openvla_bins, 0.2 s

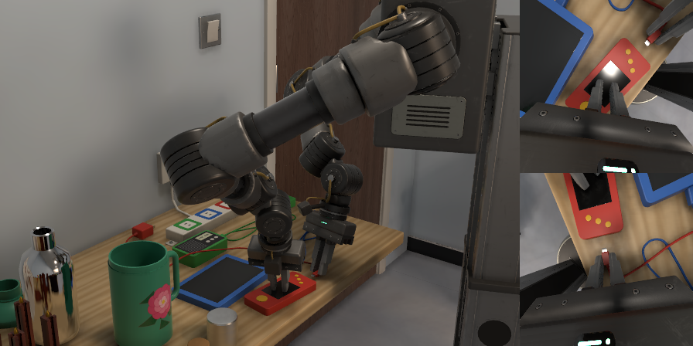R 133 215 1620, -24 96 12, -71 -25 66, 12. L 42 238 1532, 8 77 64, 97 10 -23, 14. Base. Camera 811, 0 -93 -36

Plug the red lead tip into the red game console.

127 128 127 128 128 128 0 128 128 128 128 128 128 33 128 128 128
